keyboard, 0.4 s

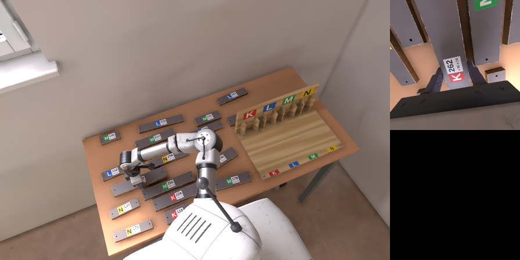R -329 1297 543, 0 100 0, 38 0 -93, 55. Base. Camera 1322, -4 84 54, 100 5 0

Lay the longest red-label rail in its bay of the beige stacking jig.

> d43 r37 w9 q6 x10
